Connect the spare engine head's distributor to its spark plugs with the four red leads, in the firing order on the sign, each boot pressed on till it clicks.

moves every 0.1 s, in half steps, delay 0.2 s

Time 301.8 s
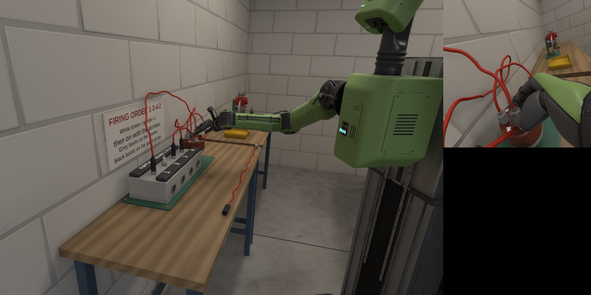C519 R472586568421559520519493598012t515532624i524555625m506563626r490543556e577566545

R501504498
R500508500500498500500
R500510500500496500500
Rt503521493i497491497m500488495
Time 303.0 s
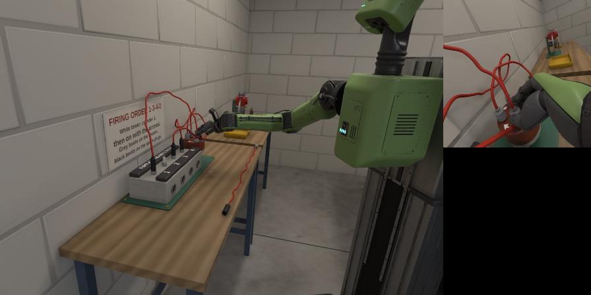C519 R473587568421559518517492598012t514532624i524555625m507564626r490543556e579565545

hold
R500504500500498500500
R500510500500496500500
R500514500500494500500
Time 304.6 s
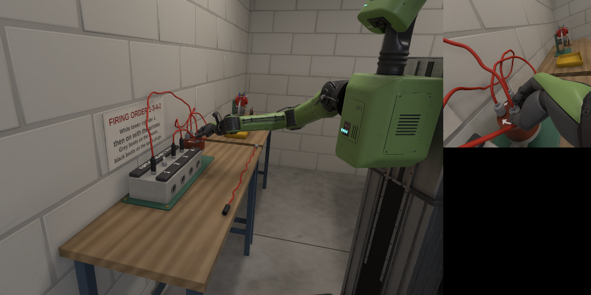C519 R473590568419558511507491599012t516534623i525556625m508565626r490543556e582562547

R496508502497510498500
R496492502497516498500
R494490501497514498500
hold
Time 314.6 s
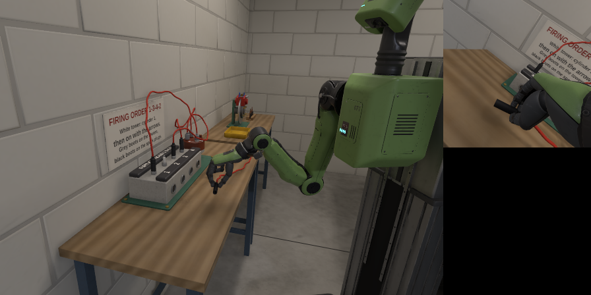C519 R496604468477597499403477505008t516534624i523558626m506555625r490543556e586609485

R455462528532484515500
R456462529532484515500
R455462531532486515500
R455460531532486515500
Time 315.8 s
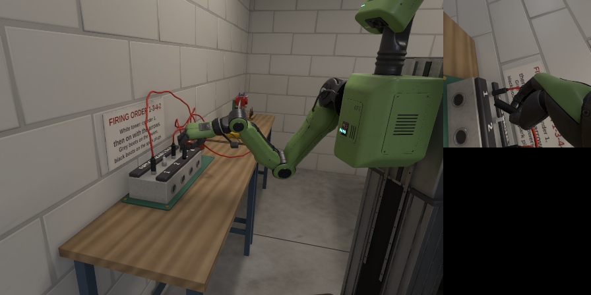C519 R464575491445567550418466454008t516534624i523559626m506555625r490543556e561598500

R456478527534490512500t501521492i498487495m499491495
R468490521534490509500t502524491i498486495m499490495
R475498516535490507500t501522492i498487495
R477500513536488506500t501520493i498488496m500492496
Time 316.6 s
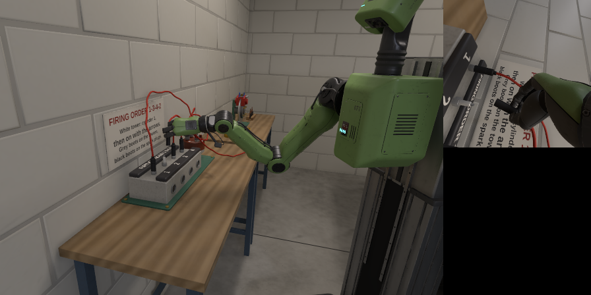C519 R449570500430530564430485430008t516534624i524558626m507555625r490543556e559595504

R483538509517494501500i497487495
R486538504t501523492i497486495m500490495
R494524501503498500500t502526490i497485494m500488494
Rt502528488i497483493m500487493
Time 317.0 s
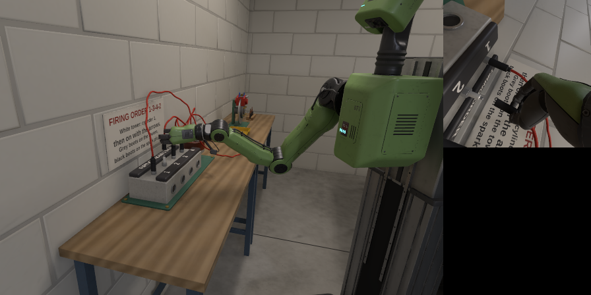C519 R445576502427521565433493426008t516534624i524559626m505555625r490543556e560596504

R501500498t502528488
hold
hold
R500502497512500494500
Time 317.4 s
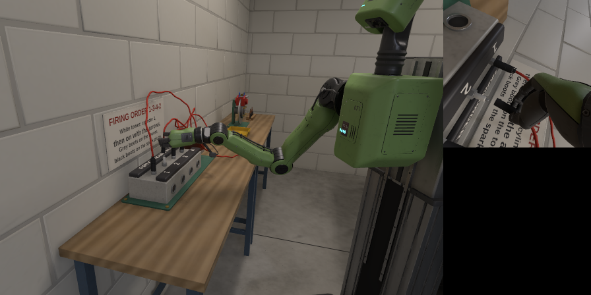C519 R445578502426521564433494426007t517534624i523558626m508554625r490543556e561596504

R500504497521500489500
R500504497t501525490i497484494m497488494
R500506500505500497500t500521493i498487496m497491496
R500510500
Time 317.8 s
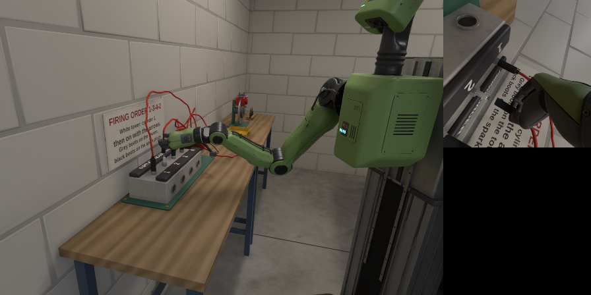C519 R445578502427518566433504425007t517535624i523558626m508554625r490543556e560596502

R500512500t501524491i498485494m498489494
R501514498t501527489i497483493m499487493
R501514498500498500500t502530487i496481492m499486492
R500514500i496481493
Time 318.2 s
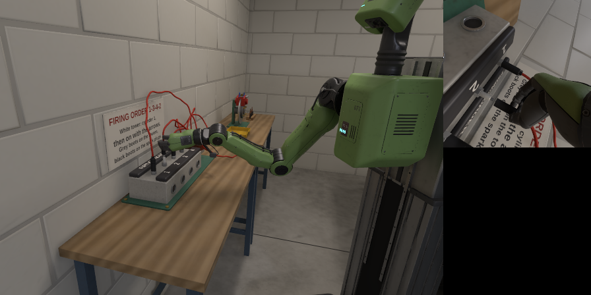C519 R445580502427518566434504425008t516534625i524559626m506554625r490543556e560597502

R500514500
R500516500
R501516498501498498500
hold
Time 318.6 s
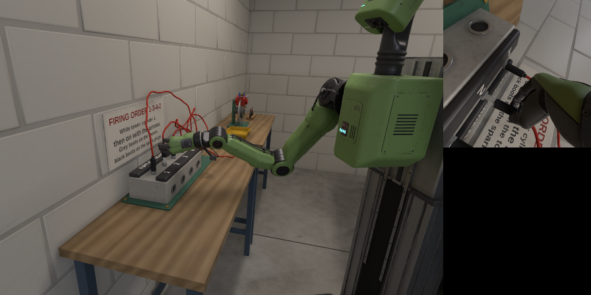C519 R445584502426518565434504425009t515533625i524560627m505554625r490543556e562598502

R500510503501500498500
hold
hold
R502506501
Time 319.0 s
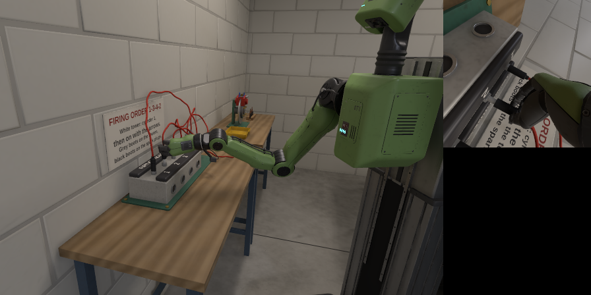C519 R445585502426518565435504424009t516533625i524560627m505554625r490543556e562598501

R502512501
R500516503500498500500
R502520504
R502524504
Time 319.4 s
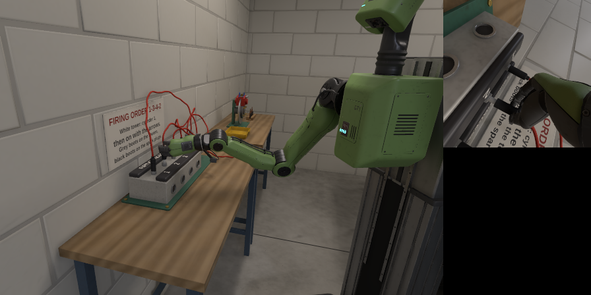C519 R445585501426518565435504424009t515533625i524560627m505554625r490543556e563598502

R501520506
R501526506
R502530507
R502536507501500496500
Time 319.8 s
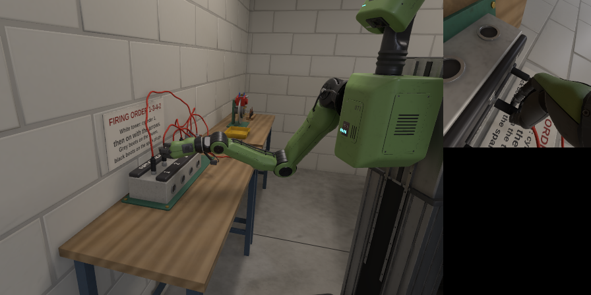C519 R445588501425517564436503423009t515533625i524561627m504554625r490543556e564598502

R501538508
R501536508
hold
hold
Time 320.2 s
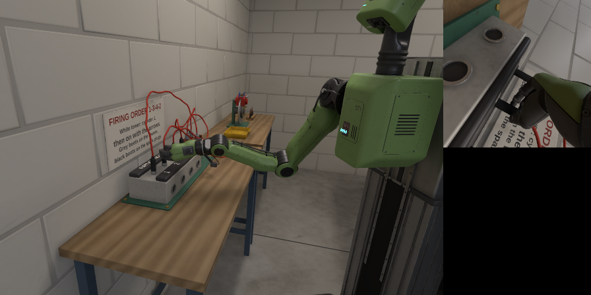C519 R446590502424516563436503423009t514533625i524561627m504554625r490543556e565599502

R499508504
R497492500
R496490499501502496500
R497492500
R499492502
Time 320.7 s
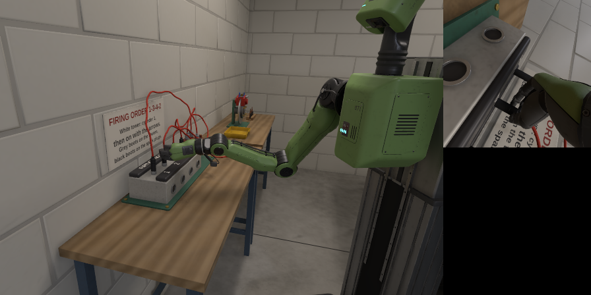C519 R445589502425518564436504424009t516533625i525561627m504554625r490543556e564599502

hold
hold
hold
Rt501522491i497485494m501492495r500499502
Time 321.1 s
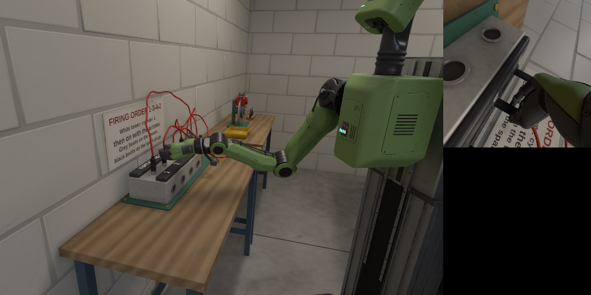C519 R445589502426518564435505424009t516533625i525561627m505554625r490543556e564599502

Rt500506497i498498497m502504498r500498506
Rt499494500i500507499m501513500r500498506
Rt498492500i499507498m501514500r500499506
Rt498491500i499507499m500512501r500499505
Rt499495500i499503499m500504500
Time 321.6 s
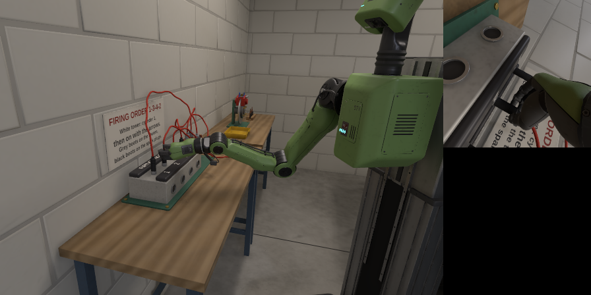C519 R445588502425518564435504424017t516531624i524565626m506562625r490541562e564598502

hold
R502500497t500501500i500499500
R517494491t500501500m500499500
R535486482498498499500
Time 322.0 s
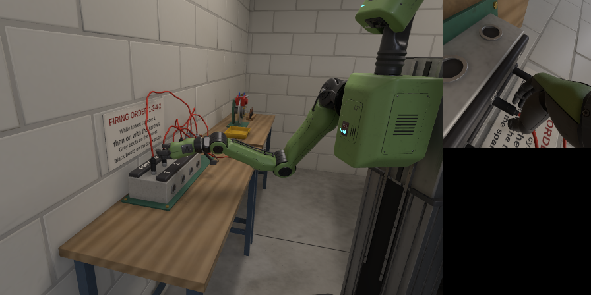C519 R445588502425518564435505424030t515524624i524569625m506569625r490540566e564598502

R557470479497498498500
R573456481494500498500
R583446489488504496500
R584446497479510494500
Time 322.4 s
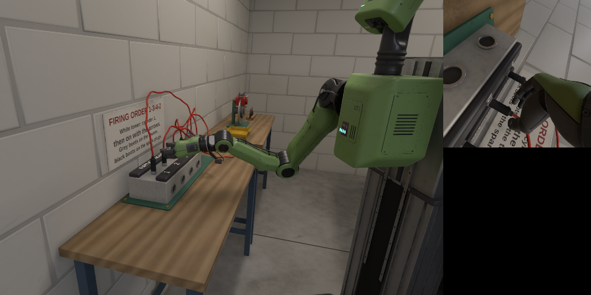C519 R452585499425519563436504423028t515525624i524568625m506569625r490540566e568599503

R571458507472516493500
R553476516469520491500
R538492530469524491500
R533500542472528491500
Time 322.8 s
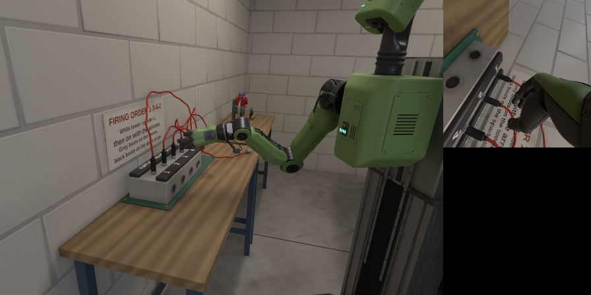C519 R468576498429530564432497427028t515525624i524568625m506568625r490540566e574597512

R532506553475530490500
R533508562479532491500
R532506569482534494500
R531502573485534496500
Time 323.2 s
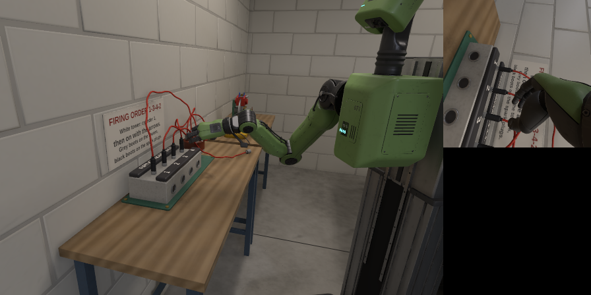C519 R477576507447550569417488445028t515525624i524568625m506568625r490540566e575589524

R530498569490532497500
R526496561493530499500
R520492549497524500500
R516492538499518502500
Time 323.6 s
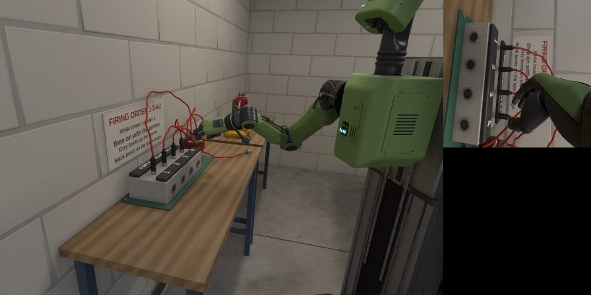C519 R484577520463557573408486464028t515525624i524568625m506568625r490540566e577580534

R508494522
R504498508500504500500
hold
hold
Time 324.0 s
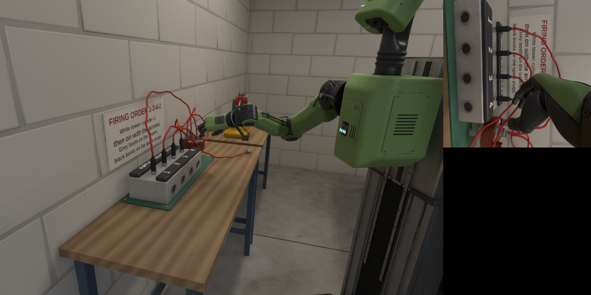C519 R487576528472558577404484477028t515525624i524568625m506568625r490540566e579572541

B500500498
B500500489
B500500471
R502500501 B500500453
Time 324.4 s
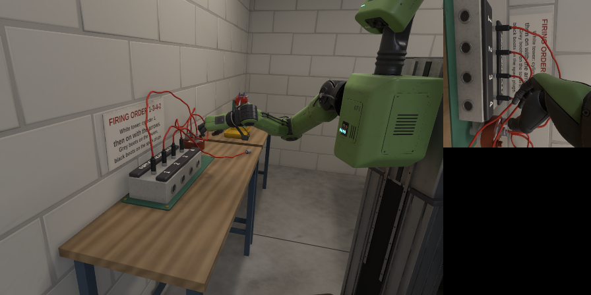C519 R488576529473558577404485478028t515525624i524568625m506568625r490540566e579572541

B500500443
R503498502 B500500444
B500500455
B500500474
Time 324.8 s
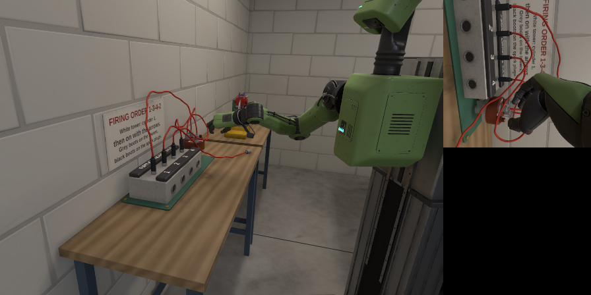C519 R499576543482558579402485489028t515525624i524568625m506568625r490540566e591572545

R497500498
hold
hold
hold
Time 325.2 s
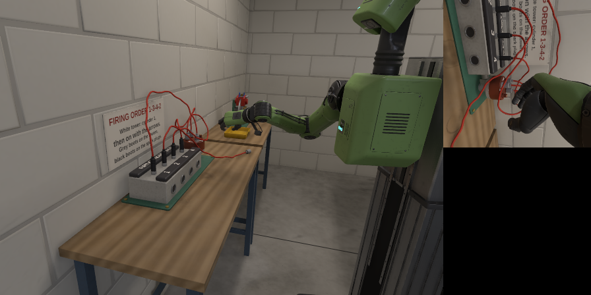C519 R510576553489558581401485497028t515525624i524568625m506568625r490540566e601572547

hold
hold
R506510518497508500500
R516522538494516501500
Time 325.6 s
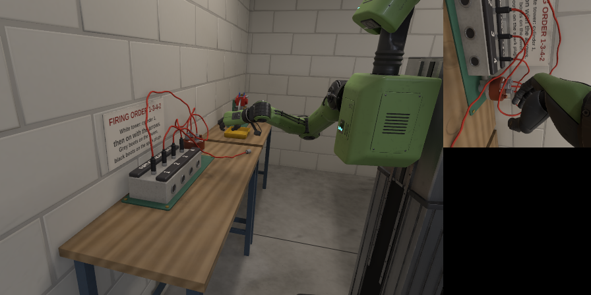C519 R509576553489558581401485497028t515525624i524568625m506568625r490540566e601572547

R525534558492526501500
R529540566490530503500
R533542572490534503500
R535540568491536505500
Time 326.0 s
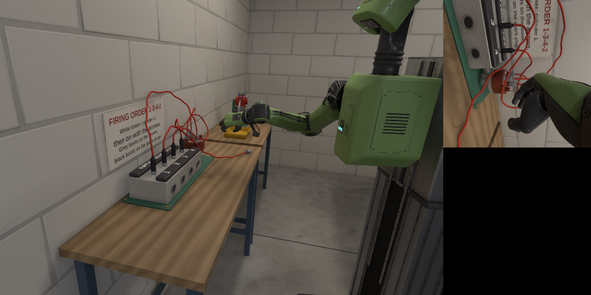C519 R513581561499562579402484511028t515525624i524568625m506568625r490540566e605566551

R538538568492536507500
R541536568494536508500
R542536566495536509500
R543534565496536512500
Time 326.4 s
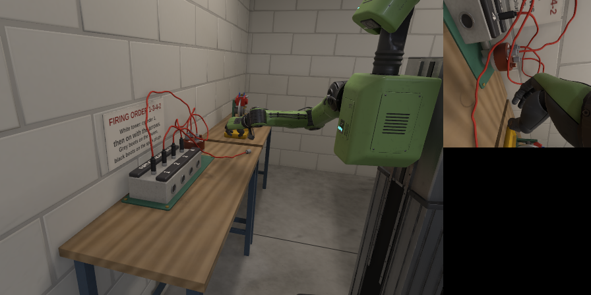C519 R520589574514566574407482533028t515525624i524568625m506568625r490540566e607562553

R545534563496536512500
R545536563499536512500
R546538561499534512500
R547540557499532512500
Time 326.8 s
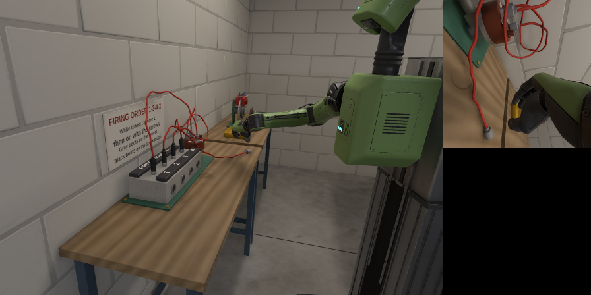C519 R529597587527570566421477556028t515525624i524568625m506568625r490540566e609558554

R543542552497528513500
R537542544496522512500
R524540531495514509500
R512536520495506506500
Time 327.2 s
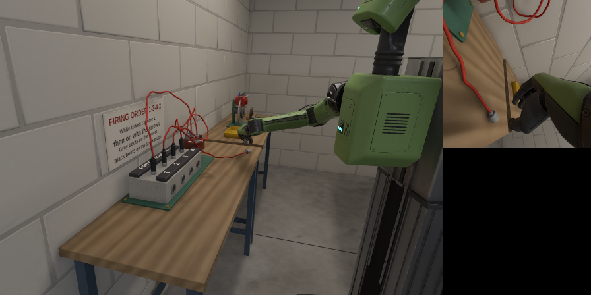C519 R539605599535574558438472573028t515525624i524568625m506568625r490540566e611559554

R505522509496502502500
hold
hold
hold
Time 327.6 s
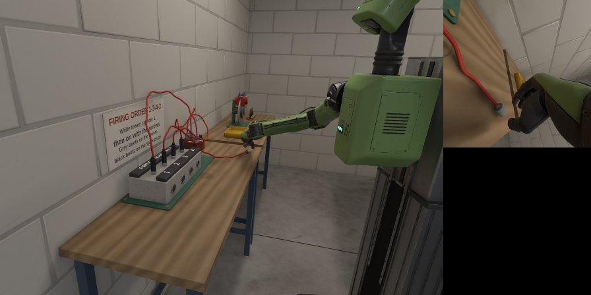C519 R543613604535577553444472578028t515525624i524568625m506568625r490540566e611561552

hold
R493508509497500500500t500497500i500503500m500503500
R487516520493500502500
R484526523492500504500t500498500i500502500m500502500
R487532520492500504500
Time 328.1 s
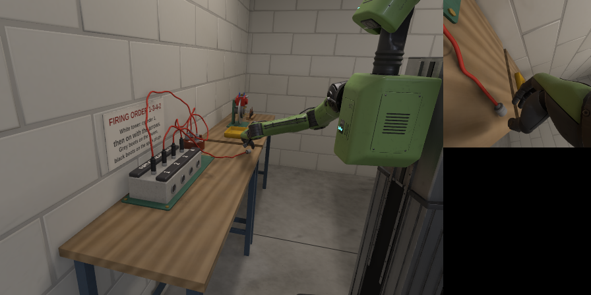C519 R542613605535578552444472578029t515525624i524569625m506569625r490540566e611562552

R493536512492498501500
R497532508493498502500
R498524503496498502500
R500518500496498502500
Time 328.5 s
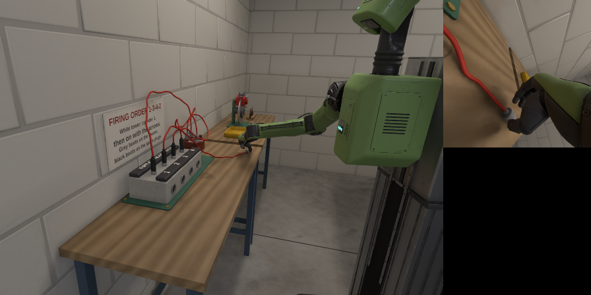C519 R539620609534581547445476580033t515523624i524571625m506571625r490540566e608568549

hold
R502508501
Rt504498501
Rt505498501
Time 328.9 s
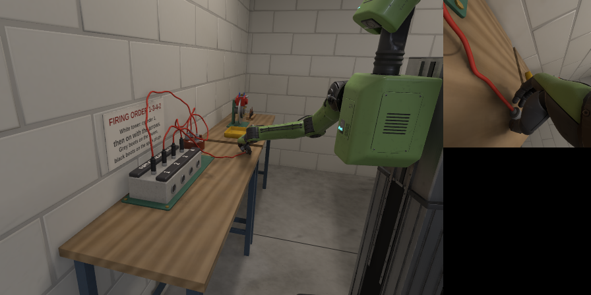C519 R539623608532583546444478580031t512524624i524571625m506571625r490540566e607570548

Rt505503501i500497500m500496500
Rt504504500i500496500m500495500
Rt504505500i500496500
Rt504505500i500496500m500495500
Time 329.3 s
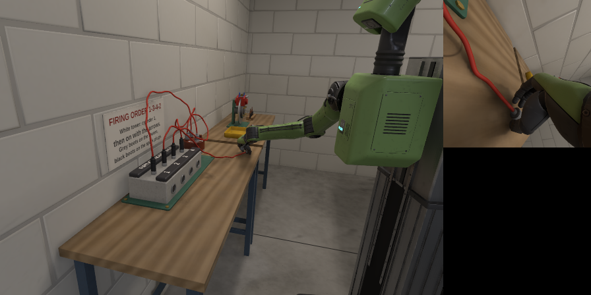C519 R538623608532583545444478580030t511524624i524569625m506569625r490540566e607570548

R505504504i500496500m500495500
Rt505504500i500496500m500495500
Rt505500500i500496500m500501500
Ri500496500
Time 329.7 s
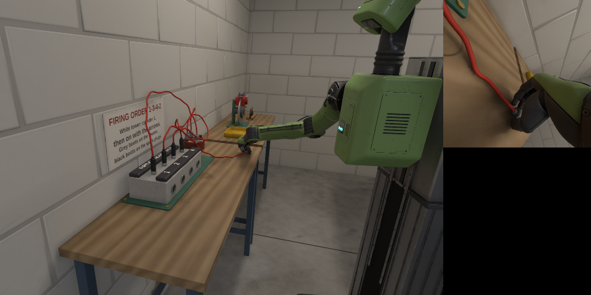C519 R539623608532583545444478580022t510527624i524564625m506564625r490540566e607571548

Ri500496500m500501499
Ri500495500
Ri500495500
Rt504499501i500495500
